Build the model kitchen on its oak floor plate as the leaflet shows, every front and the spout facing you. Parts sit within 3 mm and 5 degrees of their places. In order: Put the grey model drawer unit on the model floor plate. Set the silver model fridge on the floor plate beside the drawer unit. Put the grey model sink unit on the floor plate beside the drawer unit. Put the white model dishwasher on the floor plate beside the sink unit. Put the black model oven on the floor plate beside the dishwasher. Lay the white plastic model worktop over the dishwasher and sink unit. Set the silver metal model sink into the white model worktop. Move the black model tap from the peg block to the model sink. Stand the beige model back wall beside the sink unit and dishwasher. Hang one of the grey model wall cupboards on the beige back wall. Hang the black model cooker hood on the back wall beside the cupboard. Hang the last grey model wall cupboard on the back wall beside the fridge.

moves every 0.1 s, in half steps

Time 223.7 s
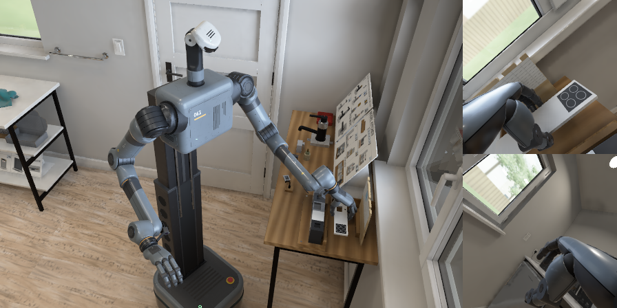C537 R458792455542570443541429443063t517507624i527586625m506586625r484586621e393755574 L628821561502600500403502523051t517489624i526421625m506421624r485422621e547763638

L432434489t500480497i499510499e481506523
L413452487502502501500e471510524
L405490489502502501500
L414524497502504504500
L444536517
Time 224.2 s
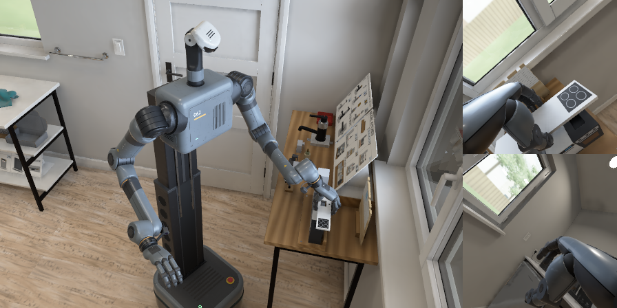C537 R457792455542570443541429443063t517507624i527586625m506586625r484586621e393755574 L606811559500600501403500525051t516489624i526421625m506421625r485422621e538766644

L478530534
L498516528
L501506513
hold
hold
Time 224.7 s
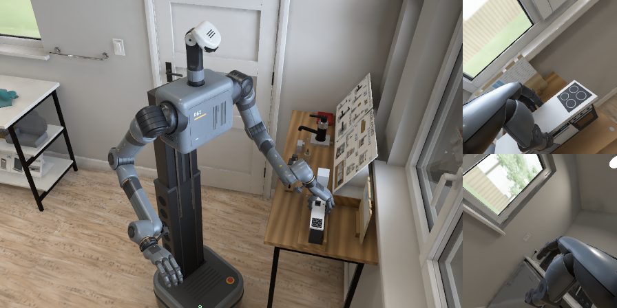C537 R458792455542570442541429443063t517507624i527586625m506586625r484586621e393755574 L604815564499600501403499526051t516489624i526421625m506421625r485422621e535766648

hold
hold
L500500503
hold
hold
